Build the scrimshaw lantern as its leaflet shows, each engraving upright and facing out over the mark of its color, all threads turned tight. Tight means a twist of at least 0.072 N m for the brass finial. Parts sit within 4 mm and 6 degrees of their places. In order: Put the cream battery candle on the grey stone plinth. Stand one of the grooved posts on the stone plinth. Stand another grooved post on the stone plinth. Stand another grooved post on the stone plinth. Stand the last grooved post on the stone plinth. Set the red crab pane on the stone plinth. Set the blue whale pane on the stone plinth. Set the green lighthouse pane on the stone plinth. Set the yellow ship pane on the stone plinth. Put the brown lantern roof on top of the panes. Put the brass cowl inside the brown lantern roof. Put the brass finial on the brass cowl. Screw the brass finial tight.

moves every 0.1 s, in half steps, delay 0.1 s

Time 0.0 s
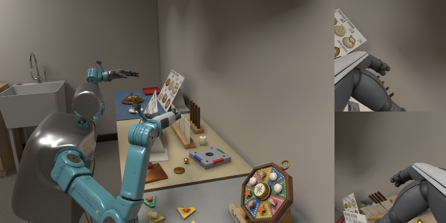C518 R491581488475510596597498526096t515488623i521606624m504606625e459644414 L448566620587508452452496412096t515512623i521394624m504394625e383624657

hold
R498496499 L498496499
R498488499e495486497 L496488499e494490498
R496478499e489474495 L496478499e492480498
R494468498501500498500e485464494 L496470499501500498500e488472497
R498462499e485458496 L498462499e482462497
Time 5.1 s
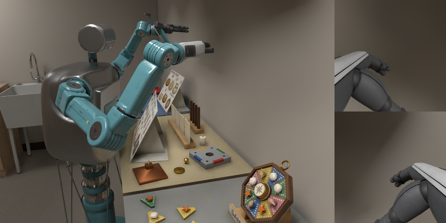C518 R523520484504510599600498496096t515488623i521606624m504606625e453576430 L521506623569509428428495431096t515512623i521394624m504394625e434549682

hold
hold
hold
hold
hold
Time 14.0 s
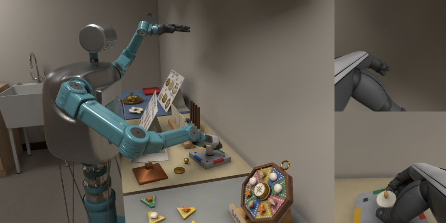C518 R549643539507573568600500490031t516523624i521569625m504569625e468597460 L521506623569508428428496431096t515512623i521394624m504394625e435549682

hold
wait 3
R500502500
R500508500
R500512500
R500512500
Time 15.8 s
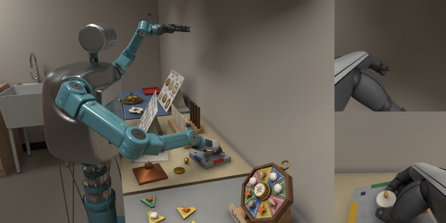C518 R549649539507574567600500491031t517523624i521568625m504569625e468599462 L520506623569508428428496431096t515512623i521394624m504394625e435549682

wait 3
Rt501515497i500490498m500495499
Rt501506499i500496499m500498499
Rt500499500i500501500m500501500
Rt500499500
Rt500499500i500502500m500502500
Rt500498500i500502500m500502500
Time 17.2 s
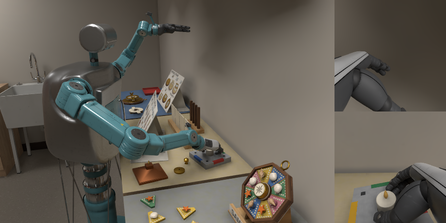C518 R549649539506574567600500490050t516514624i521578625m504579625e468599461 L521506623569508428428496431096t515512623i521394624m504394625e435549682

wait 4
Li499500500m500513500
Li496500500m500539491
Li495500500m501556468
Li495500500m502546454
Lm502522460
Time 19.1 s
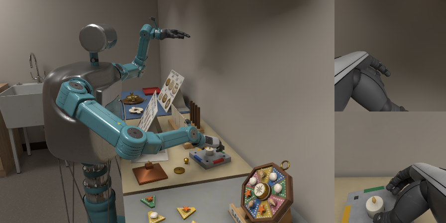C518 R547638528507574567599500490052t516513624i521580625m504580625e464591448 L523522629560528425422497437050t515498624i515410626m506456574e453574677

R475428409502502500500 L520608547535518524500t500487500i500511500
R475430407 L520610545535518524500t500488500i500510500
R475430407502500500500 L520610545537518522500t500490500i500510500
R475430407502502502500 L520608545537518520500t500497500i500506500
R475430407504502502500 L520608543537516520500t500498500i500504500
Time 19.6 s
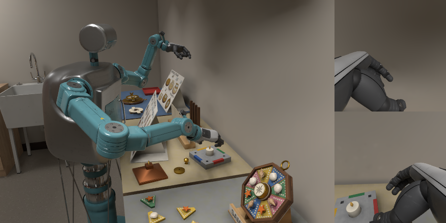C518 R540619503508573568599500488052t516513624i521580625m504580625e451578429 L528552642537562431413498451024t515481624i515426626m506456574e452586674

R475430409 L520608543539516518500t500497500
R476432413502500500500 L520610541539518516500i500506499m500500499
R478438421 L520610541539518514500t500499500i500501500m499500500
R483452439502500500500 L520610541541516514500t500499500m500500501
R488468457 L520610541541516512500m500500501
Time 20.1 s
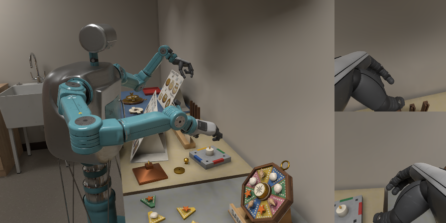C518 R534602480509571570599500487052t516513624i521580625m504580625e438570420 L533583654516587453406499465020t515478624i515430625m506456574e447590674

R495484478 L520606539539516510500
R500496492 L518598535535514510500
L513576527528512507500
L509552520520508503500
L502526510510504501500
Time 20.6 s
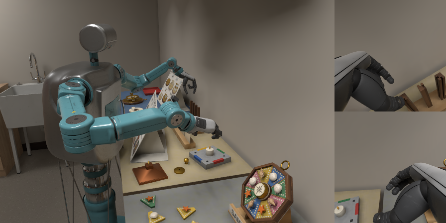C518 R533599476509571570599500487052t516513624i521580625m504580625e436569419 L537608664504598480402500478020t515478624i515429626m506456575e445592674

hold
L500500500
hold
R500500500500502500500 L500502500
L502514496
L502530494
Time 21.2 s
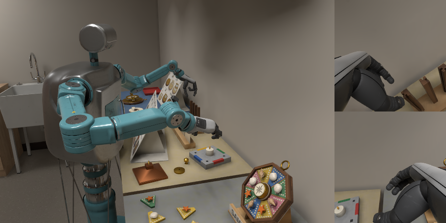C518 R533599476510571570599500486052t516513624i521580625m504580625e436569419 L537611665504598483402500479020t515478624i515429626m506456575e445593674

L502542494
L502548494
L502546492
L502538494
L500522496
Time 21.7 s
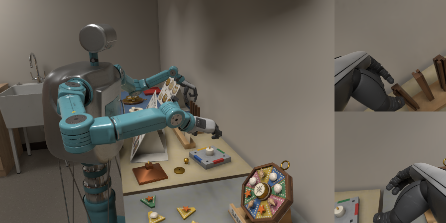C518 R533599476510571570599500486052t516513624i521580625m504580625e436569419 L537621664504598483402500479020t515478624i515429626m506456575e444598672

hold
hold
hold
Lt500497500i500504500
Lt500495500i500506500
Lt500495500i500506500
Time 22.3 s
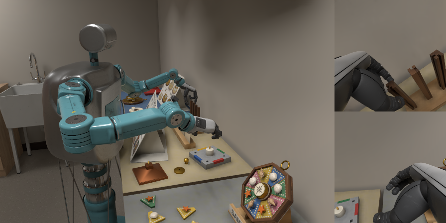C518 R533599476510571570599500486052t516513624i521580625m504580625e436569419 L537624663504598483402500479019t515477624i516430626m506457575e443599671

Lt500495500i500507500
Lt500496500i500507500
Lt499496500i500507500
Lt499496500i500506500
Lt500495500i501503500
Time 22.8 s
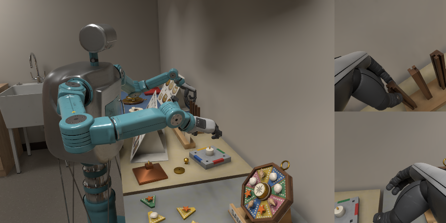C518 R533599476510571570599500486052t516513624i521580625m504580625e436569419 L537624663504598483402500479007t515470625i516440626m506456575e443599671

Lt501492498i502510497m500500499
Lt502484494i503518492m500500497
Lt502480492i503522490
Lt502481493i503519492m500500497
Lt503478492i501521490m500500497
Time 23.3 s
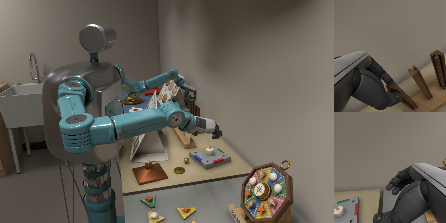C518 R533599476510571570599500486052t516513624i521580625m504580625e436569419 L537624663504598483402500479003t515468624i520444626m506456572e443599671

Li497522490m500500497
Lt505477492i505521491m500500497
Lm500500497
hold
Lm500500497
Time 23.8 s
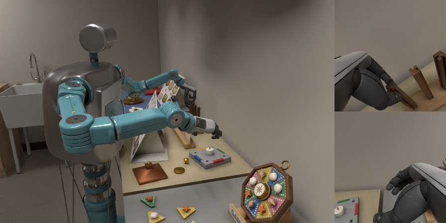C518 R533599476510571570599500486052t516513624i521580625m504580625e436569419 L537624663504598483402500479004t515469624i516444625m506456567e443599671

Lt505477491
hold
hold
hold
Lt503477492
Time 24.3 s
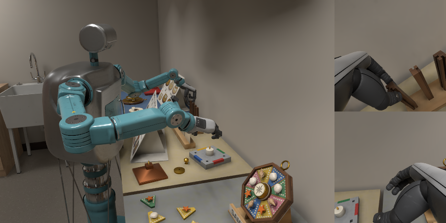C518 R533599476510571570599500486052t516513624i521580625m504580625e436569419 L537624663504598483402500479004t516468624i516444625m506456565e443599671

hold
hold
hold
hold
hold
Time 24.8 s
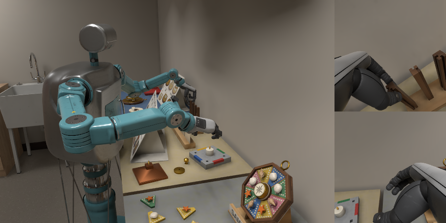C518 R533599476510571570599500486052t516513624i521580625m504580625e436569419 L537624663504598483402500479004t515468624i516444625m506456565e443599671

hold
hold
hold
hold
hold
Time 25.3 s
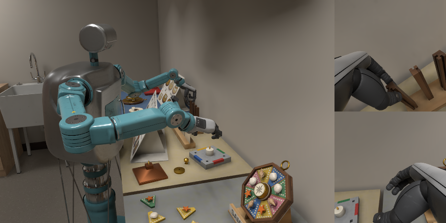C518 R533599476510571570599500486052t516513624i521580625m504580625e436569419 L537624663504598483402500479004t515468624i516444625m506456565e443599671

hold
hold
hold
hold
L500486500
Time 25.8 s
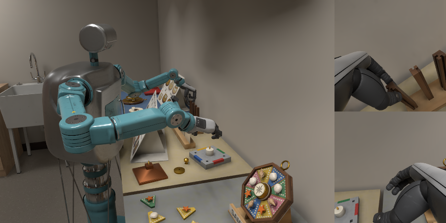C518 R533599476510571570599500486052t516513624i521580625m504580625e436569419 L537624663504598483402500479004t515468624i516444625m506456565e443599671

L500468500
L500454500
L500442500
L500420500
L502400500
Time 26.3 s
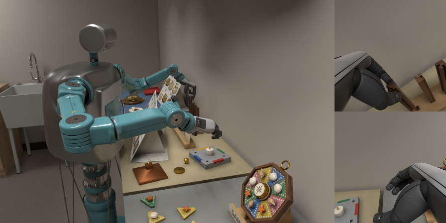C518 R533599476510571570599500486052t516513624i521580625m504580625e436569419 L537612663504598483402500479004t515468624i516444625m506456565e446592674

L502388498
L502384492
L503386474
L506398452500498500500
R500500500 L510426421
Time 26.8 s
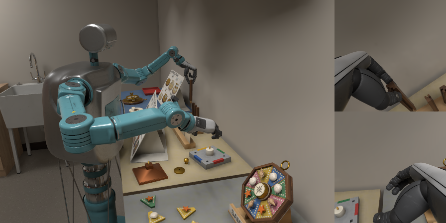C518 R533599476510571570599500486052t516513624i521580625m504580625e436569419 L538583659503599483402500479004t515468624i516444625m506456565e456576675

L513452397
L514478383500498498500
L512494379e556496463
L512502379e548484468
L514504381e550484461
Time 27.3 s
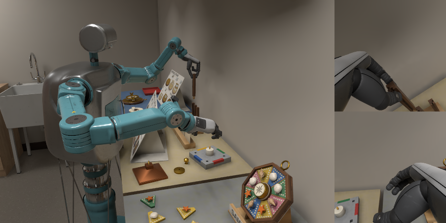C518 R533599476510571570599500486052t516513624i521580625m504580625e436569419 L541574634504599484403500477004t515468624i516444625m506456565e470575667

L514506381498502500500e556486451
L514504379e555482447
L514504379498504500500e555476441
L516502381498506500500e551474437
L516504381498506500500e550482427
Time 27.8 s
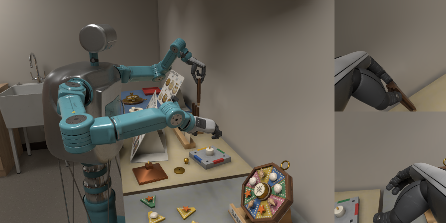C518 R533599476510571570599500486052t516513624i521580625m504580625e436569419 L544576598503599483402500479004t515468624i516444625m506456565e488569650

L518508381
L522520385
L526532389
L529546394500494498500
L533558400500488498500
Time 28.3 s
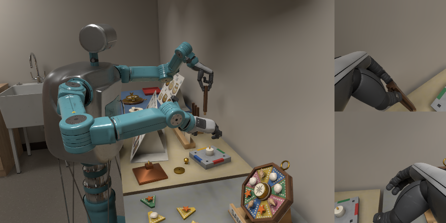C518 R533599476510571570599500486052t516513624i521580625m504580625e436569419 L549580570503598483402499480004t515468624i516444625m506456565e497568631

L536570410500484498500
L538578420498482500500
L535576432498482500500e500518428
L529568444500484498500
L522550463500488498500
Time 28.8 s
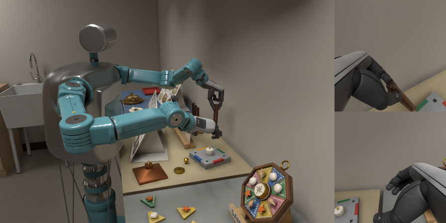C518 R533599476510571570599500486052t516513624i521580625m504580625e436569419 L559599545505599484406499466004t515468624i516444625m506456565e500574605

L513532477
L508516492498498498500
hold
hold
hold
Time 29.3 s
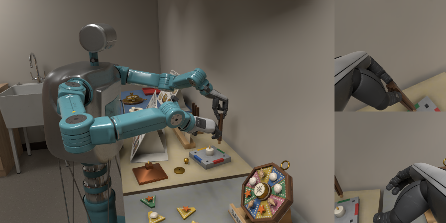C518 R533599476510571570599500486052t516513624i521580625m504580625e436569419 L562605541507598483408500462004t515468624i516444625m506456565e499575601

L504510492500496500500
L507522484500494500500
L511534475500494500500
L513540473500492500500
L511542477500494500500
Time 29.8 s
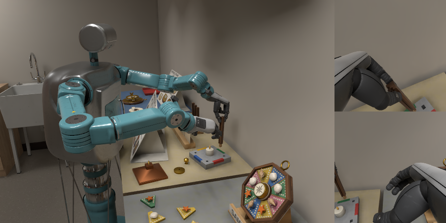C518 R533599476510571570599500486052t516513624i521580625m504580625e436569419 L564611537507598484409500458004t515468624i516444625m506456565e498577594

L507536486500496500500
L504520494
L502506498
hold
hold
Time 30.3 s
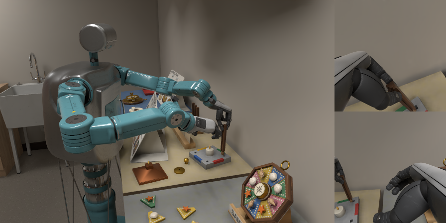C518 R533599476510571570599500486052t516513624i521580625m504580625e436569419 L565617534507598484410499456004t515468624i516444625m506456565e497578591

L502504502498504496500
L504508504494508492500
hold
hold
L500500498
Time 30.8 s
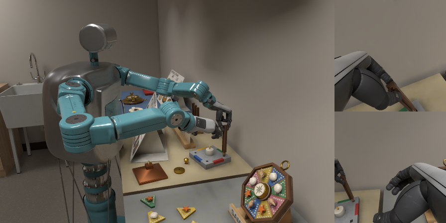C518 R533599476510571570599500486052t516513624i521580625m504580625e436569419 L566618535510598481409501459004t515468624i516444625m506456565e497580594

hold
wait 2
L500500498
L500504498
L500508498
L500510500
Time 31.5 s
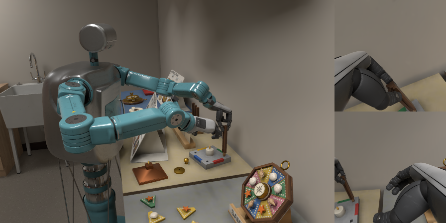C518 R533599476510571570599500486052t516513624i521580625m504580625e436569419 L566619534510598481409501459004t515468624i516444625m506456565e497581594

L500510500
L500512500
L500512500
L500510500
L500510500
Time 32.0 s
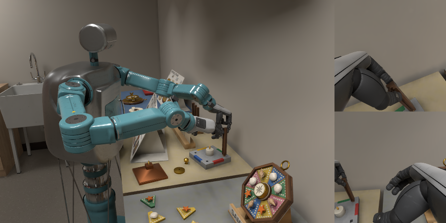C518 R533599476510571570599500486052t516513624i521580625m504580625e436569419 L566621534510598481409501459004t515468624i516444625m506456565e496582593

L500510500
L500510500
hold
L500500500
hold
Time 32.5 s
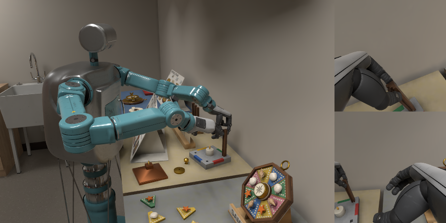C518 R533599476510571570599500486052t516513624i521580625m504580625e436569419 L566623534510598481409501459004t515468624i516444625m506456565e496583593

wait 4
Lt503479493i503519492
Lt501490498i501509497
Lt500501500i500499500
hold
Lt500501500i500499500
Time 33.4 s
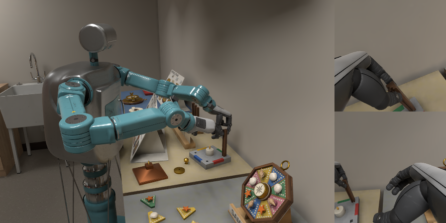C518 R533599476510571570599500486052t516513624i521580625m504580625e436569419 L566623534510598481409501459007t515470624i516442626m506456565e496583593

Lt500502500i500498500
Lt500504500i499496500
Lt500507499i499490499m500500502
Lt500504500i499492500
Lt500501500i500495500m500500507
Lt500498500
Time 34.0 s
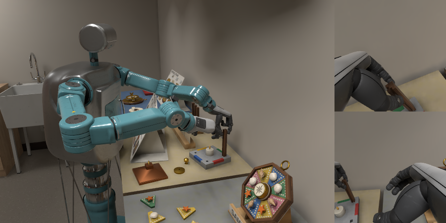C518 R533599476510571570599500486052t516513624i521580625m504580625e436569419 L566623534510598481409501459016t515476624i515434625m506456566e496583593

Lm500500505
Lt500499500
Lm500500502
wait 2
L498492502
L498480504
